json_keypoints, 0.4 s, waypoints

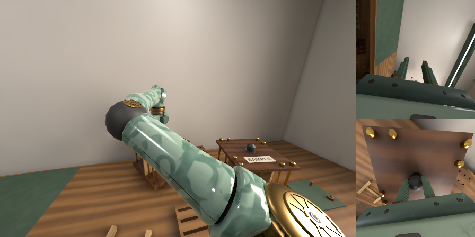R 550 -505 975, 1 0 -100, -2 -100 0, 31. L 532 475 1007, 77 -63 0, 0 1 100, 34. Base. Head -60 18. Camera 194 -81 1244, 48 -83 -30, -87 -50 0
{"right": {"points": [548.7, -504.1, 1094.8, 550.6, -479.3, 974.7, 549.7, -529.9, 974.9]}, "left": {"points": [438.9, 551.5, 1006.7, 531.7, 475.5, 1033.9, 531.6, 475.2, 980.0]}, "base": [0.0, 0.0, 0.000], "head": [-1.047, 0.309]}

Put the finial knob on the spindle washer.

{"right": {"points": [547.9, -503.8, 1094.2, 549.9, -473.0, 974.1, 548.7, -535.6, 974.4]}, "left": {"points": [438.8, 551.5, 1006.7, 531.5, 475.5, 1033.9, 531.4, 475.2, 980.0]}, "base": [0.1, 0.1, 0.000], "head": [-1.045, 0.309]}
